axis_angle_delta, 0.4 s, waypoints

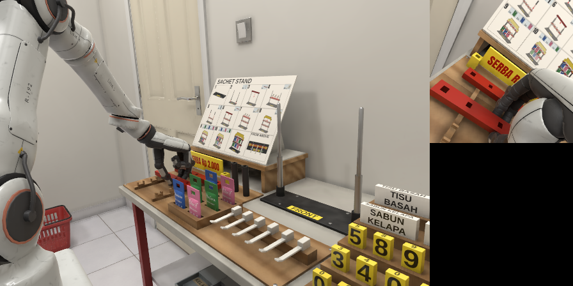R 571 396 25, 10 0 -99, 99 0 10, 22, tips 21 44 176, 33 88 178, 9 88 177, -14 57 88, -30 57 79. Base. Camera 89 -515 376, 57 79 -22, 80 -60 -7

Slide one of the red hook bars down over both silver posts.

position: -0.2 -0.2 3.1; gripper: 0.8; thumb: 0.3 2.4 -0.8; index: -0.2 -1.2 -0.4; middle: -0.1 -1.1 -0.4; ring: -0.1 0.1 -0.5; little: 0.0 0.1 -0.4
base: 0.0 0.0 0.0
